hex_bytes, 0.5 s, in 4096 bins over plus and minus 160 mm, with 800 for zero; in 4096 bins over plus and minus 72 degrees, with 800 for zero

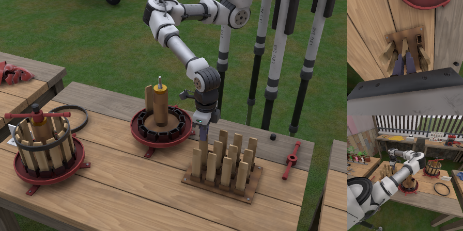R 97 851 967, 1 100 0, 39 0 92, 8. Base. Camera 1016, 0 62 78, 100 1 0

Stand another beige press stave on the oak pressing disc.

A717F350A80280268EFFF800800800
